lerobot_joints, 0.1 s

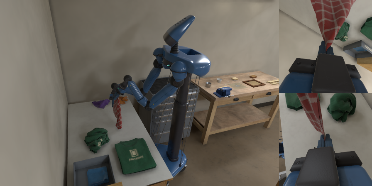R joints 13 18 90 50 -103 -87, 566 -157 188, 16 73 -66, 99 -9 14, 6. L joints -33 31 114 -18 -114 -134, 567 -23 360, 55 -2 -83, -34 91 -25, 6. Torso joints 759. Base. Camera 733 1431 1206, -24 -85 -48, -97 25 3
{"right_j1.pos": 13.2, "right_j2.pos": 18.3, "right_j3.pos": 90.3, "right_j4.pos": 50.3, "right_j5.pos": -102.5, "right_j6.pos": -87.0, "right_grip.pos": 7, "left_j1.pos": -32.6, "left_j2.pos": 30.8, "left_j3.pos": 113.6, "left_j4.pos": -17.5, "left_j5.pos": -113.6, "left_j6.pos": -134.4, "left_grip.pos": 7, "t1.pos": 758.6, "forward.pos": 0.0, "left.pos": 0.0, "turn_left.pos": 0.0}

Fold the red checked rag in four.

{"right_j1.pos": 12.5, "right_j2.pos": 17.6, "right_j3.pos": 97.2, "right_j4.pos": 44.4, "right_j5.pos": -104.3, "right_j6.pos": -85.3, "right_grip.pos": 6, "left_j1.pos": -33.2, "left_j2.pos": 30.4, "left_j3.pos": 113.2, "left_j4.pos": -21.9, "left_j5.pos": -114.2, "left_j6.pos": -128.5, "left_grip.pos": 6, "t1.pos": 758.6, "forward.pos": 0.0, "left.pos": 0.0, "turn_left.pos": 0.0}
